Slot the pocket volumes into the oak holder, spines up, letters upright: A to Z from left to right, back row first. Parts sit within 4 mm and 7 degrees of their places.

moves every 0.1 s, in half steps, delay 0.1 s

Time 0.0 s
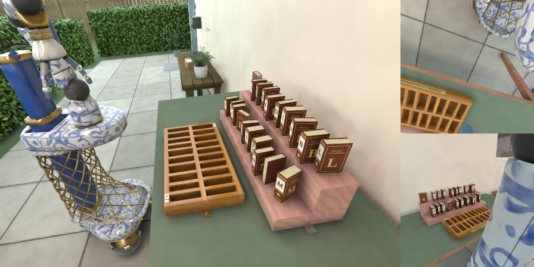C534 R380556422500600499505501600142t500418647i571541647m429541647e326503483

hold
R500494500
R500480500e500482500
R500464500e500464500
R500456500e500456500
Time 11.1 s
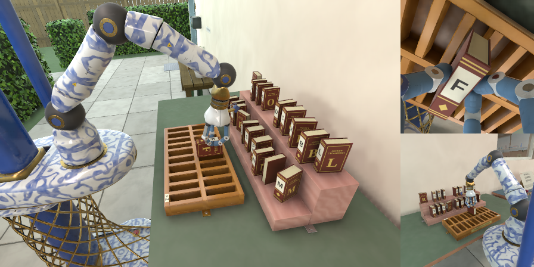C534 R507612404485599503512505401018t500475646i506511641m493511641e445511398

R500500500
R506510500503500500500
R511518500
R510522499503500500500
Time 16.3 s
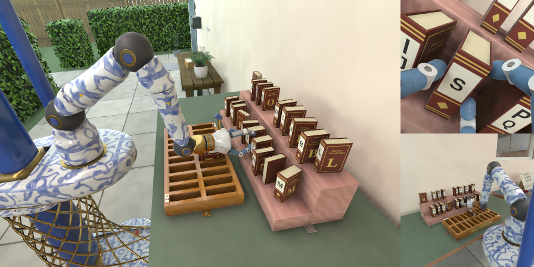C534 R540613409594513530530501405040t500468646i521515645m478515645e457527387

Ri479486488m520486489
Rt500524491i483485490m516486491
R500498500i489486493
R494488500500502503500
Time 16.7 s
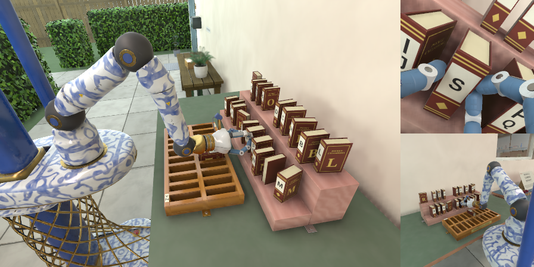C534 R540613409594513530530501405026t500468646i508514640m491514640e457527387

R490474498500508508500
R480460497498518521500t500523491i493487493m506487494
R466452493498528532500t500521492i495487495m505488496
R448450489499538545500i496488495m504489496
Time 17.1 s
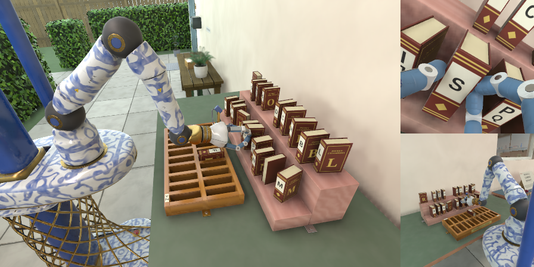C534 R536606407594528518517504402025t500468646i507513641m492513640e447513392

R434452483503542555500t500520493i497488496m503489497
R419460478507538562500t500519493i497489496m502489497
R410470475510532563500i498489497
R417480479513520557500t500518494
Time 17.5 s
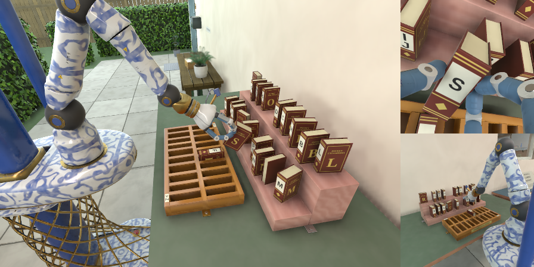C534 R521599402579562496489507401026t500468646i507513641m492513641e426497400

R430486487516508551500i499489497m501490497
R433492481516500551500e465490527
R423502474513490557500
R416512464510480563500t500518494i500490498m500491498
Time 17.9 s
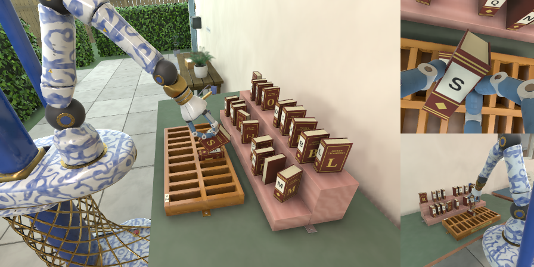C534 R501598397543590503482511402026t500468646i507513641m492513641e411491406

R420522468508468564500
R430532473504462562500t500517494
R447540479500462555500
R464542485499468542500
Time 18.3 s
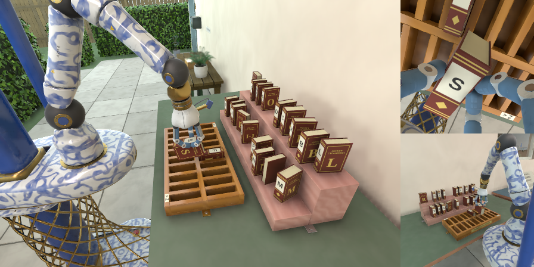C534 R486604392503599511500511401026t500468646i507513641m492513641e419494406

R479538492499480525500
R490528495498492513500
R497514497
hold
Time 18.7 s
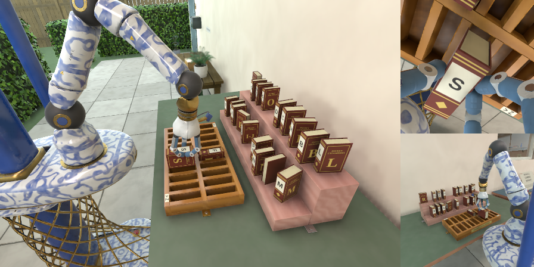C534 R481612391485598509511510401026t500468646i507513641m492513641e431500408

hold
R500508497499498499500
R502518496496496498500
R500520497
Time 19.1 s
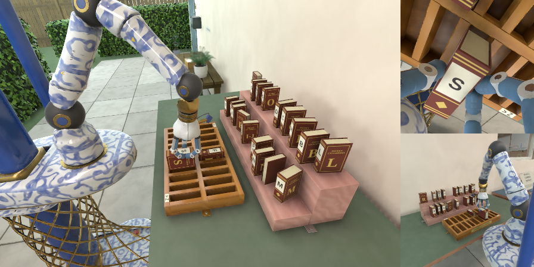C534 R482613390485599508512509401026t500468646i507513641m492513641e431501408

R500520500
R500530500
R500540500t500513496i500493499m500493499
R500536500t500504499i500497500m500498500
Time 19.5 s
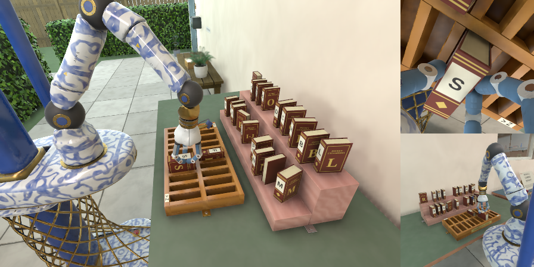C534 R482621390485599507513509401026t500468646i507513641m492513641e436504409

R499524499t500499500i501500500m499500500
R499512499t500499500i501501500m499501500
Rt500499500i502501500m498501500
hold
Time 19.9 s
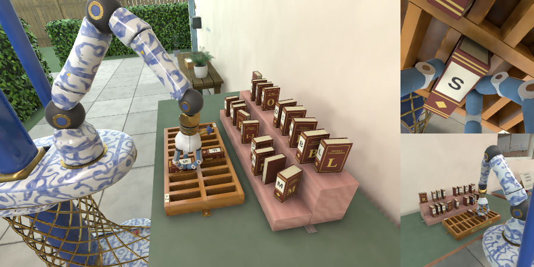C534 R482625390485599507513509401030t500465647i508515641m491514641e438505409

Ri502500500
Rt500499499i502501500m498501500
Rt500494499i514504503m487504503
R501498499i517504504m484504504
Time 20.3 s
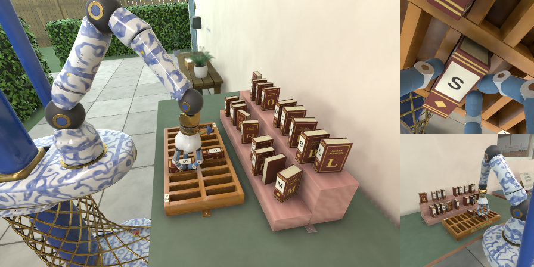C534 R482624390485599507513509401036t500463646i513516642m486516642e438505409

Rt500497500i516503504m485503504
Rt500501501i510501503m490501503
Rt500504500i506500501
R500496500t500502500i501498501m499498501
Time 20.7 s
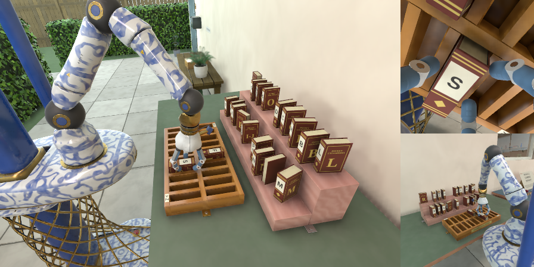C534 R482624390485599507513509401056t500461647i529518646m471518647e438505408

R500486500500502497500t500505500
R499474501502506493500t500503500i497497500m504497499
R500462506503516480500t500509498i489493496m512493496
R505452514502526468500t500501500i499499500m501499500
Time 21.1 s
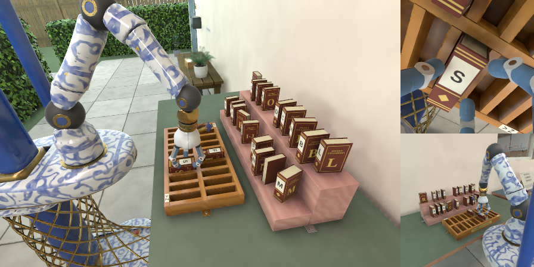C534 R482619390493599508507509401045t500467646i525514646m475514646e431501407

R513452534501534455500t500500501i503502501m496502501
R524458554499536446500i506504502
R533468573493532443500
R542476585490526443500
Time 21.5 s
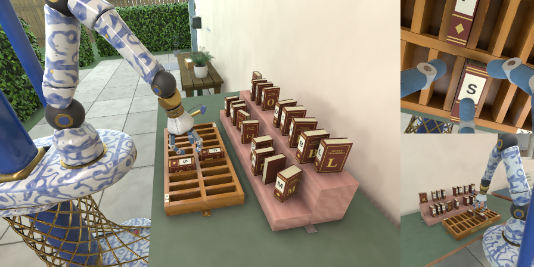C534 R488610401533594504485509401049t500467647i528516647m472516646e412492407

R548484595490514443500
R554488601489504445500
R555492602487496446500
R557494601487486446500
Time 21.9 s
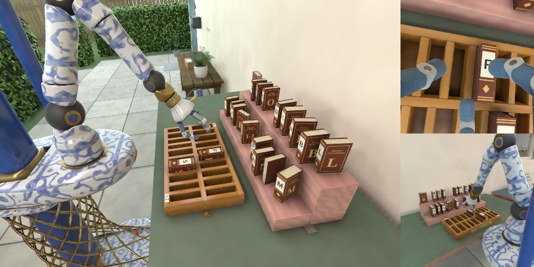C534 R499606420565576496483509402050t500467647i529517647m471516646e409493418

R558498596490478446500
R558502596493470446500
R558508594494464448500
R554510584497460450500
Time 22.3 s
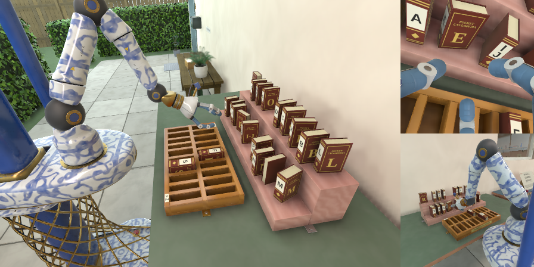C534 R512605442589545506503506400050t500467647i529517647m471516646e418502435

R546512566501462458500
R540514548504468466500e563578540
R530514529503478477500
R521512516502486487500
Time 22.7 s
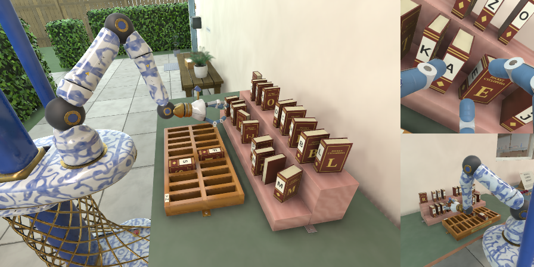C534 R522606456594518529529503404050t500467647i529517647m471516646e432518447

R511508506
R503504500499498499500
hold
hold
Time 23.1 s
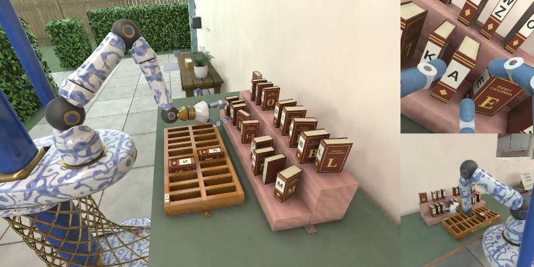C534 R523607457593514533533502406050t500467647i529517647m471516646e436523448

R513508505
R525516509
R535522511
R539522510
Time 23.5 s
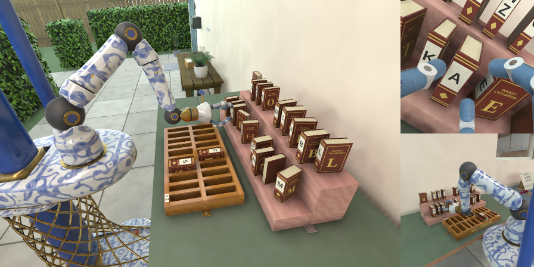C534 R527609458593514533533502406050t500467647i529517647m471516646e437525449

R531516507
R520510503
R508504500
hold
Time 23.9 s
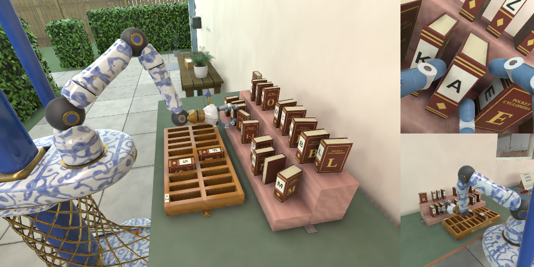C534 R533613460593514533533502406050t500467647i529517647m471516646e441530449

hold
Rt500506500i495497500m505498500
Ri491495500m509495500
Rt500506500i495497500m504498500
Rt500501500i495497500m504497500
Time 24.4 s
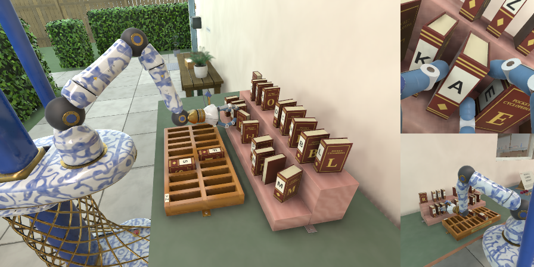C534 R533612460593514533533502406041t500471647i524515647m476514647e441530449

Rt500507498i494496498m506496498
Rt500516494i483489492m516490492
Rt500524490i475484485m524485486
Rt500523490m521485487
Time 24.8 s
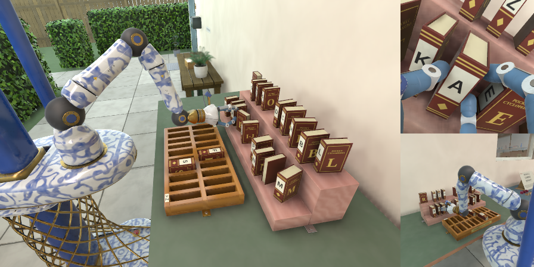C534 R533612460593514533533502406033t500472647i518514646m481514645e441530449

Rt500522490i487486490m513487491
Rt500520491i496488495m505488495
Rt500518492i500489497m501490497
Rt500517493i501490498m499490498
Rt500516494i499491498m501491498
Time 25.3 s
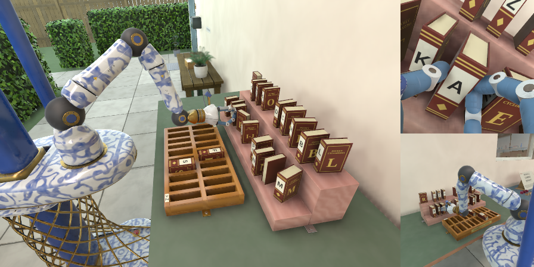C534 R533613460593514533533502406022t500472647i507513641m493513641e441530449

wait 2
R499494499
R494484500500502503500e486482500
R489474500498504513500e468456492
R480466499496510525500e450428479
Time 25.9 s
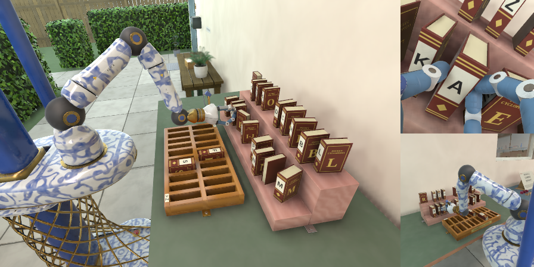C534 R532610460593516532532502405023t500472647i507513642m492513641e438525448

R473462501495514541500e433408464
R463466502493518554500e425406453
R456472503493516559500e428422453
R453480506493514565500t500515494i500491498m500492498
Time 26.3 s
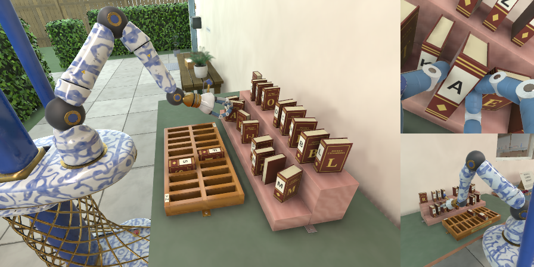C534 R526604460586547520520506402023t500472647i507513642m492513641e423507439

R455486507494510569500
R454492510495506568500
R456498506495502568500
R459502506495500568500t500516494i499491497m502491498
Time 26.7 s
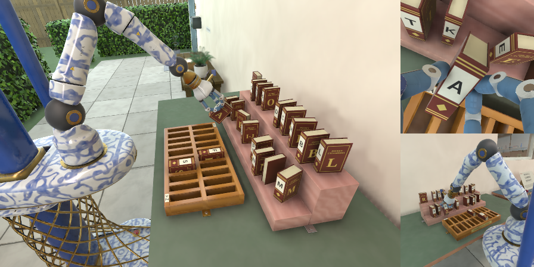C534 R514603461553584512510508401023t500472647i507513642m492513641e419502434

R463508505497496566500
R467514503497492566500
R473522504498490559500
R483528502497490549500
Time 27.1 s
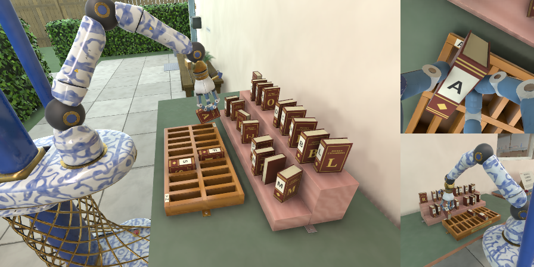C534 R505605461507599510509509401023t500472647i507513641m492513642e432510434

R490530501498492535500
R496530498499496520500
R499522499t500515494i500491498m501491498
R499510501501500501500
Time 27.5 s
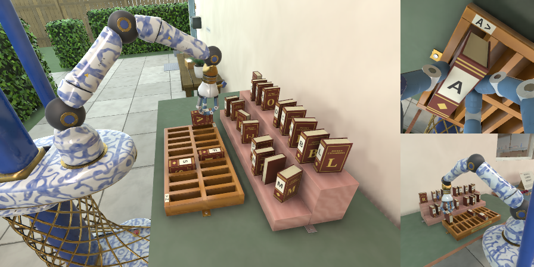C534 R502611461485598508512510401023t500472647i507513641m492513642e440517436

hold
hold
hold
R500510500498500504500
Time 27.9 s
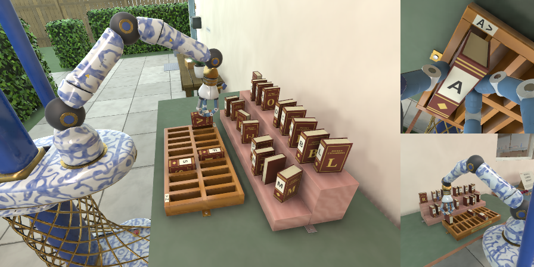C534 R502612462484598508512510401023t500472647i507513641m492513642e440517436

R501520501497500506500
R504522502
R500520500
R499530499
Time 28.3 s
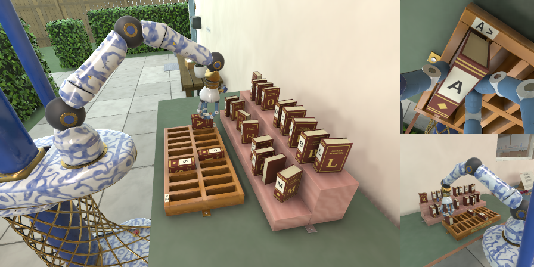C534 R502617462482598507512509401023t500472647i507513641m492513642e442521437

R500540500i499493498m501493498
R501536499t500512496i502495500m498495500
R500524500t500505498i510499503m490499503
R500512500t500501500i515502505m485502505
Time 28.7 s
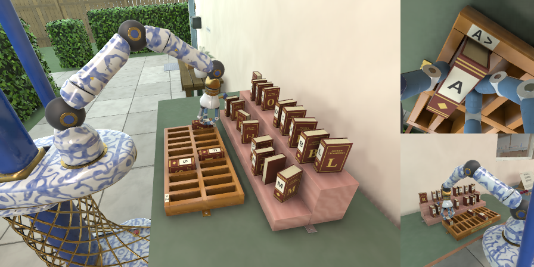C534 R502624462482598507512509401025t500472647i509513642m490514643e445524438

Rt500500499i516502505m484502505
Rt500501500i513502503m488502503
Ri510500501m491500501
Rt500499500i507500501m494500500
